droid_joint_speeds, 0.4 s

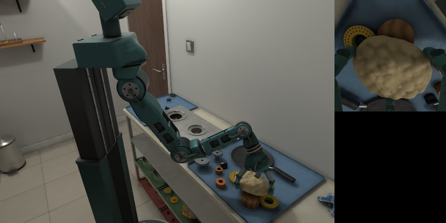R joints -9 23 95 -27 -87 -143, 545 27 66, 0 0 -100, -83 56 0, 131, tips 0 -75 153, 62 36 153, -64 37 153. Torso joints 710. Base. Camera 394 -732 789, -23 86 -46, 97 22 -7

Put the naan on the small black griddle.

[-0.43, 0.18, -0.27, 0.05, 0.12, -0.04, 0.22, 0.000, 0.000, 0.000, 0.000, 0.000, 0.000, 0.000, 0.000, 0.000, 0.000, 0.000, 0.000, 0.000]
